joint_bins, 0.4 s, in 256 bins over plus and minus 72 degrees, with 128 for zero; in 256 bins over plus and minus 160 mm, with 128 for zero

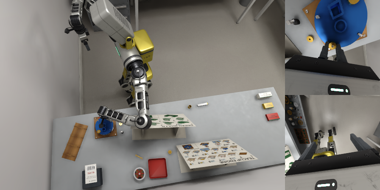R joints 114 58 -81 130 120 -104 76, 290 -200 330, 0 0 -100, -1 -100 0, 110. L joints 80 75 -102 119 77 -73 84, 347 321 67, -1 0 -100, 61 -79 -1, 24. Torso joints 454. Base. Camera 246 686 1329, -16 -33 -93, -92 40 2

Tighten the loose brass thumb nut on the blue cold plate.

128 128 128 128 128 128 128 255 128 128 129 128 127 128 98 37 128 128 128 128
